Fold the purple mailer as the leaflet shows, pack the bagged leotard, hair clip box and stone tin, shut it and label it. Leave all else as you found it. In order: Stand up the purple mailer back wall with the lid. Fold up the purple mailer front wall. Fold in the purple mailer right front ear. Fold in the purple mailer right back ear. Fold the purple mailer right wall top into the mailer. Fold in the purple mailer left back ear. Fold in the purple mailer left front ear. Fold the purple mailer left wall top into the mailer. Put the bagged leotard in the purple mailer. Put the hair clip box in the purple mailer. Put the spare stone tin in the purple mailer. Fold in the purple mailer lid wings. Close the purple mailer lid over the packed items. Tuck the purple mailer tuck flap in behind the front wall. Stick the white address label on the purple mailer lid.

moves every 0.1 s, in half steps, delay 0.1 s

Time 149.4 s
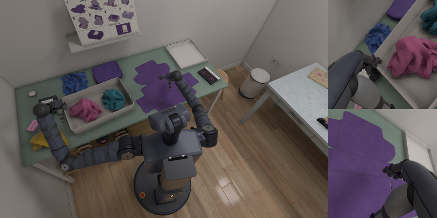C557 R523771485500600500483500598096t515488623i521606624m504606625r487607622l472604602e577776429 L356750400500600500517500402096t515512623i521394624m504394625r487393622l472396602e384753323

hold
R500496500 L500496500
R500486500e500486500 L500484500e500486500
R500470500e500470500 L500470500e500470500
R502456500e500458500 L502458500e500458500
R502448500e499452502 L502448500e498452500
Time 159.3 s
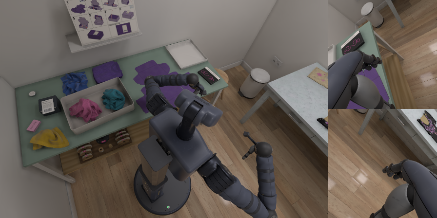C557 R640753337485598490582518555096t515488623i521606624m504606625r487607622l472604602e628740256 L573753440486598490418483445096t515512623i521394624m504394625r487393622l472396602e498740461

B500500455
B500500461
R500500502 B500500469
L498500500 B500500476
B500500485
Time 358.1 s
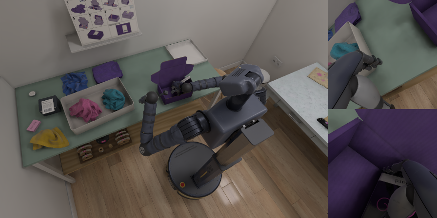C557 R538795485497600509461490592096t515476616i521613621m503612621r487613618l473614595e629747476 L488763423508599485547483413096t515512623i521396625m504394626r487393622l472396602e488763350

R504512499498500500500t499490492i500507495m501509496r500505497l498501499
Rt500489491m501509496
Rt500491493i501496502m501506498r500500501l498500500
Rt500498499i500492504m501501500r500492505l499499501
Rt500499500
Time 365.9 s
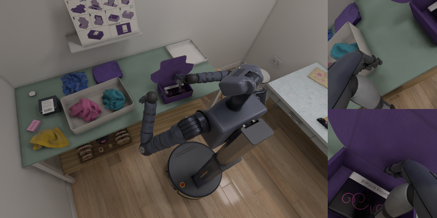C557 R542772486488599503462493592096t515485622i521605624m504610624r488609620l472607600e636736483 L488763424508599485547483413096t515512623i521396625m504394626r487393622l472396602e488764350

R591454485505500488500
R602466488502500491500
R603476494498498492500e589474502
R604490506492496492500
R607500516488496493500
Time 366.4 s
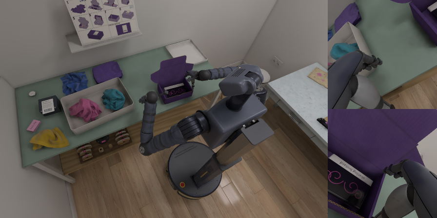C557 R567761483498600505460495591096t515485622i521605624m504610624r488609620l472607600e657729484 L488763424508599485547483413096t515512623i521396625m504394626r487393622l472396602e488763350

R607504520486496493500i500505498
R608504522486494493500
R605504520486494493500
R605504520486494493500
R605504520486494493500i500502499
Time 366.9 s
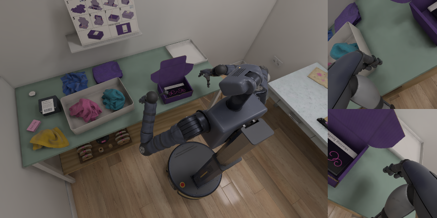C557 R596762488504600492455509589096t515485622i521607624m504610624r488609620l472607600e689719473 L488763424508599485547483413096t515512623i521396625m504394626r487393622l472396602e488763350

R599502520488494493500
R565502513493498496500
R524500505498500499500
hold
hold
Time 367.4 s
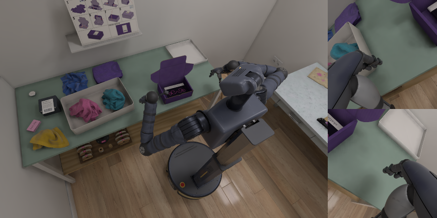C557 R614763491508599485453517587096t515484622i521606624m504610624r488609620l472607600e702712463 L488763424508599485547483413096t515512623i521396625m504394626r487393622l472396602e488763350

hold
hold
hold
R500502500
hold
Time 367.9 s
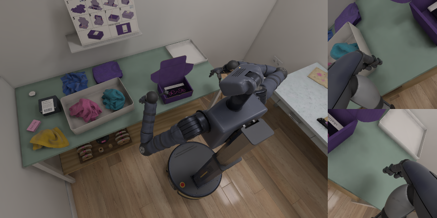C557 R613763491508599485453517587096t515484622i521606624m504610624r488609620l472607600e701712463 L488763424508599485547483413096t515512623i521396625m504394626r487393622l472396602e488763350

hold
hold
hold
Re500510498
Re499524496
Re499534494
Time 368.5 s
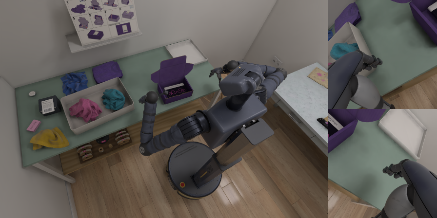C557 R613763491508599485453517587096t515484622i521606624m504610624r488609620l472607600e701714463 L488763424508599485547483413096t515512623i521396625m504394626r487393622l472396602e488763350

Re497536495
Re493536496
Re490542494
Re489552490
Re485558489
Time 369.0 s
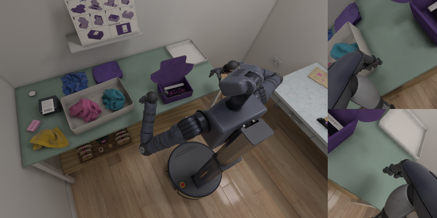C557 R613763491508599485453517587096t515484622i521606624m504610624r488609620l472607600e700725461 L488763424508599485547483413096t515512623i521396625m504394626r487393622l472396602e488763350

Re480564486
Re474570486
Re467574483
R500500500e459578481
Re452578480
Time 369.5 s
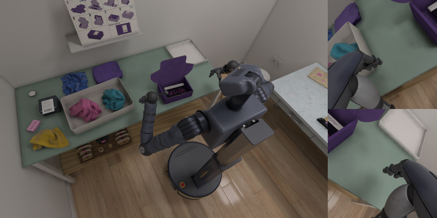C557 R614763491508599485453517587096t515484622i521606624m504610624r488609620l472607600e692744457 L488763424508599485547483413096t515512623i521396625m504394626r487393622l472396602e488763350

R500500500e445576478
Re439572477
Re433566477
Re449546483
hold
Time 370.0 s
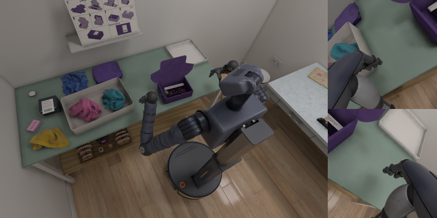C557 R614763491508599485453517587096t515484622i521606624m504610624r488609620l472607600e677762451 L488763424508599485547483413096t515512623i521396625m504394626r487393622l472396602e488763350

hold
hold
R500492500e498494500 L500492500e500494500
R500478500e498480500 L500478500e500480500
R500464500e500464500 L500462500e498464500
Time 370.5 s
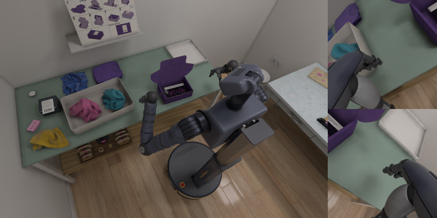C557 R614761491508598485453517587096t515484622i521606624m504610624r488609620l472607600e676761451 L488761424508599485547483413096t515512623i521396625m504394626r487393622l472396602e488761350

R500452500e499456504 L500452500e497456505
R500446500e496454507 L500446500e496454507
R500452500e497456505 L500452500e499456504
R500458500e500458500 L500458500e500458500
R500460500e502458500 L500462500e501460498
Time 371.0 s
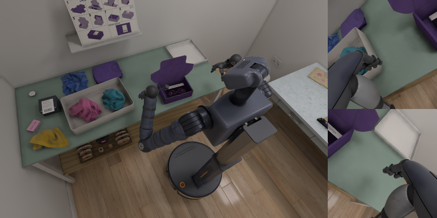C557 R614748491508598485453517587096t515484622i521606624m504610624r488609620l472607600e675749452 L488748424508599485547483413096t515512623i521396625m504394626r487393622l472396602e487749351

R500460500e502458500 L500460498e501460498
R500468500e503462493 L500468498e504462493
R500484500e504474491 L502482500e506474490
hold
L500500500
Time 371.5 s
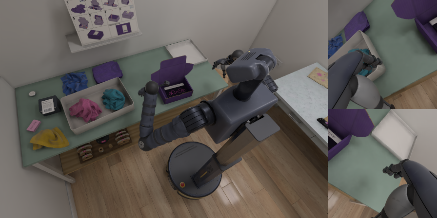C557 R614741491508599485453517587096t515484622i521606624m504610624r488609620l472607600e676741450 L488741423508599485547483413096t515512623i521396625m504394626r487393622l472396602e488742350

R500498500
hold
hold
B500500498
B500500493
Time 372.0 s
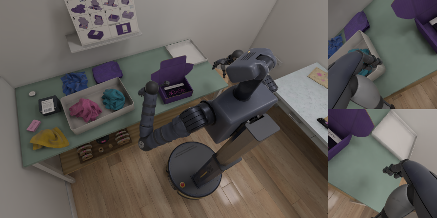C557 R614741491508599485453517587096t515484622i521606624m504610624r488609620l472607600e676741451 L488741424508599485546483413096t515512623i521396625m504394626r487393622l472396602e488742350

B500500487
B500500480
R502500500 L502500501 B500500474
B500500468
R502500500 B500500462
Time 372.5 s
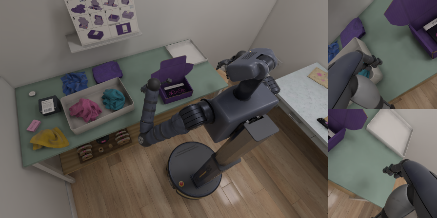C557 R624741490507599484461517590096t515484622i521606624m504610624r488609620l472607600e683741444 L493741433507599484539483410096t515512623i521396625m504394626r487393622l472396602e487742359

B500500456
R502500500 B500500451
B500500447
L502498501 B500500442
B500500437
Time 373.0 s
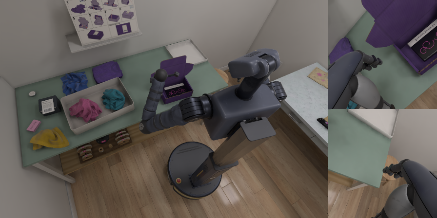C557 R647741483504599483478517596096t515484622i521606624m504610624r488609620l472607600e696741427 L507741452504599483522483404096t515512623i521396625m504394626r487393622l472396602e487742381

B500500433
R502500500 L500500500 B500500430
B500500426
B500500423
B500500420
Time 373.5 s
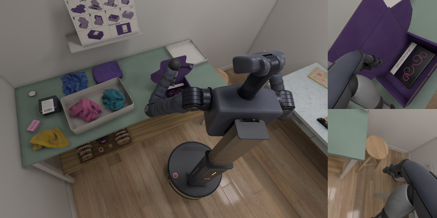C557 R677741466499599483505517598096t515484622i521606624m504610624r488609620l472607600e709741398 L534741473499599483495483402096t515512623i521396625m504394626r487393622l472396602e496742410

B500500418
B500500417
B500500416
B500500415
B500500414
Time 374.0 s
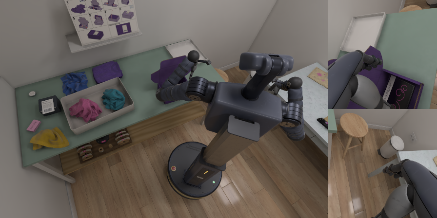C557 R704741437494599484535517592096t515484622i521606624m504610624r488609620l472607600e714741363 L570741488494598484465483408096t515512623i521396625m504394626r487393622l472396602e514742441

B500500414
B500500415
B500500416
B500500418
B500500420
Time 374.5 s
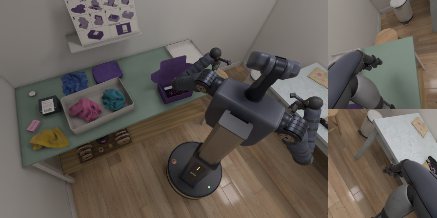C557 R721741400489599487562517576096t515484622i521606624m504610624r488609620l472607600e707741327 L610741491489598487438483424096t515512623i521396625m504394626r487393622l472396602e542742464

B500500423
B500500425
B500500429
B500500433
B500500437
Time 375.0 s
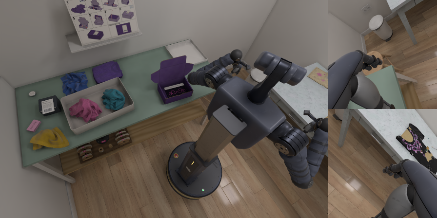C557 R725741366486599490581517556096t515484622i521606624m504610624r488609620l472607600e692741299 L644741484486598490419483444096t515512623i521396625m504394626r487393622l472396602e571742476

B500500441
B500500446
B500500451
L498500500 B500500457
B500500462
